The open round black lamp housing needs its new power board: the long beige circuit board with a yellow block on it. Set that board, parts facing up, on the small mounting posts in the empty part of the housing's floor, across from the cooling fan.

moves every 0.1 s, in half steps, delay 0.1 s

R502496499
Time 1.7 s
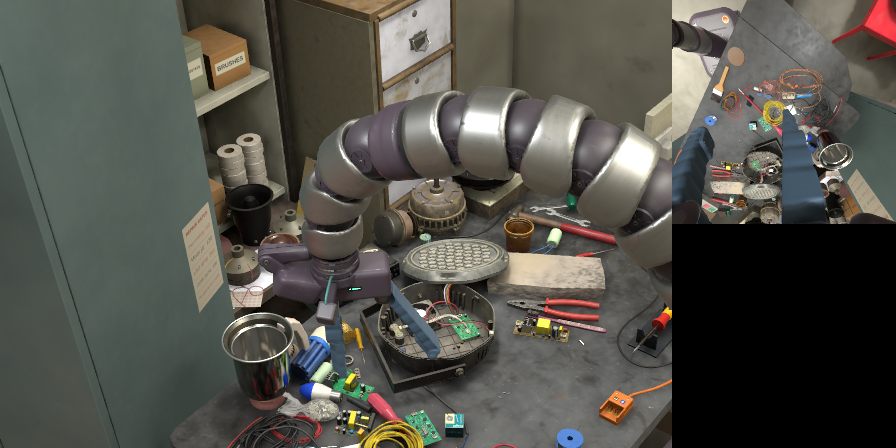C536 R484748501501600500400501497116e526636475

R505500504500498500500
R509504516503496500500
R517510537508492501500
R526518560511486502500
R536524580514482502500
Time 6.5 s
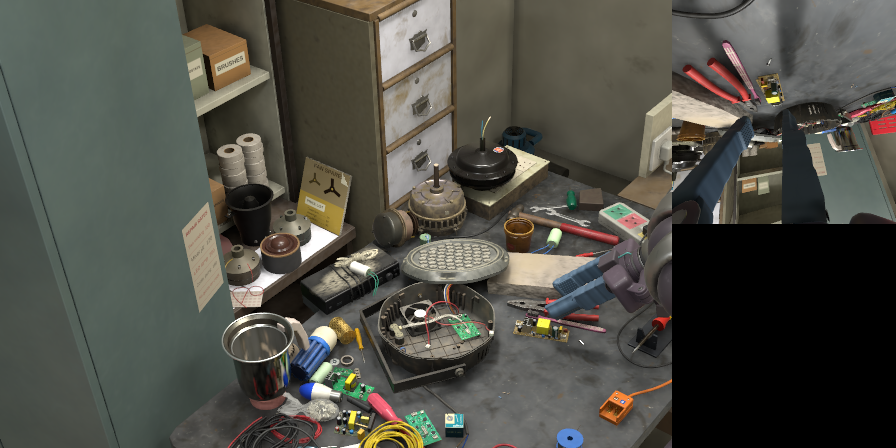C536 R578809593430567525466500406054e625708539

R471522508
R467530512
R475534510503502500500
R485536506
R492528503
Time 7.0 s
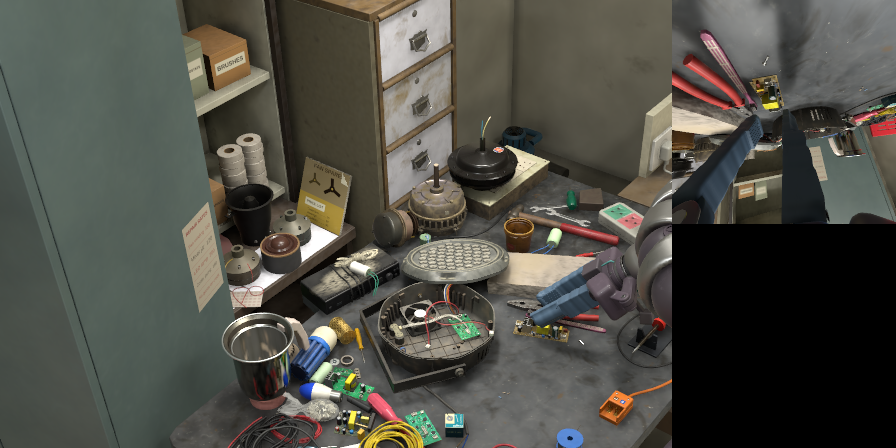C536 R571817596430567524468499405038e618718542

R497520502
R501510502
R502502503
hold
hold
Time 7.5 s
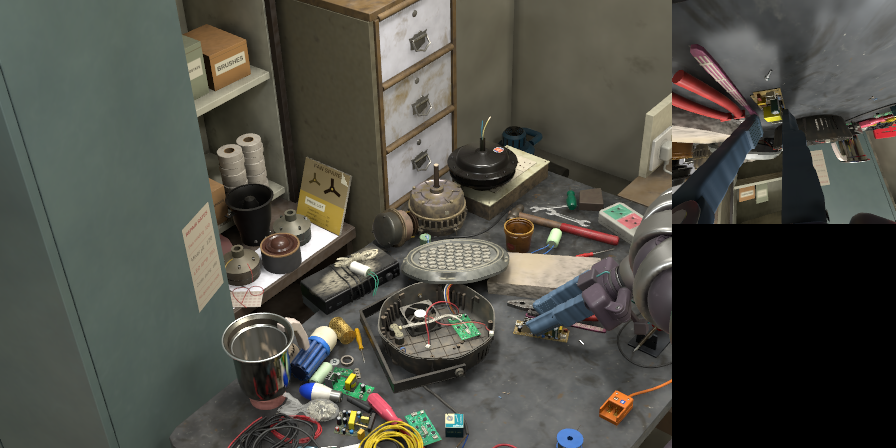C536 R570821597430567524467500406038e617722542

R500496497500500500480
R500496497
hold
R500496500
hold
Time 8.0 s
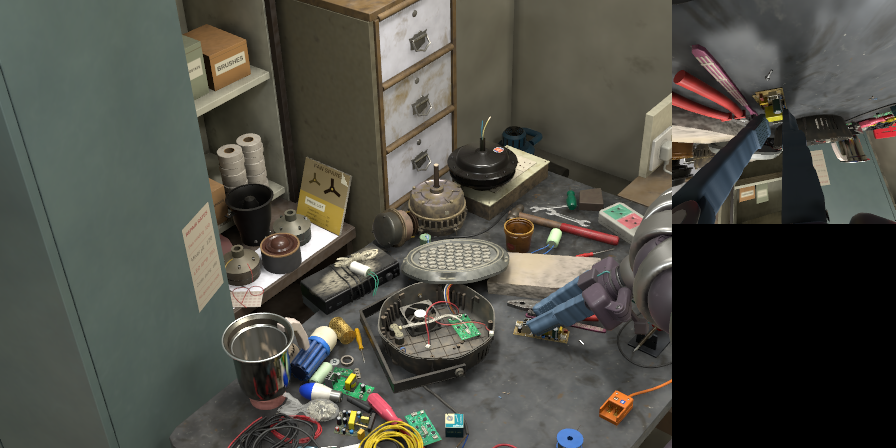C536 R570821597430567524467500406024e617721542

hold
R500496497500500500490
hold
hold
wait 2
R500486500
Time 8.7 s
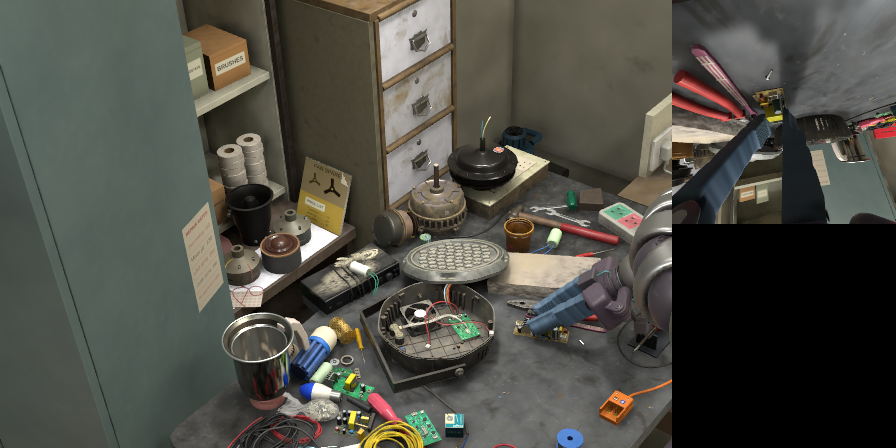C536 R570821597430567524467499406024e617721542

R500470500
R500450497
R498436494500498500500
R485420493500492500500
R467418489498488501500
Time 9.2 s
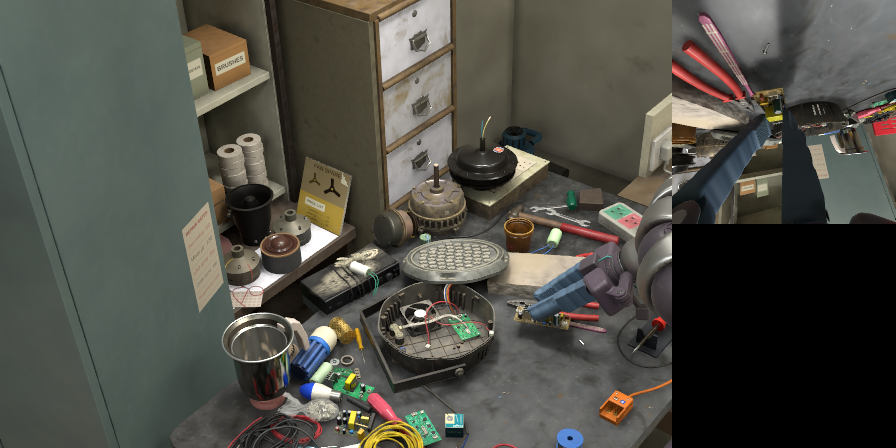C536 R569808596430567524468500405024e619708541

R440440482498480501500
R413468472498474501500
R397486466498470501500
R394494466500470503500
R399498469500472503500
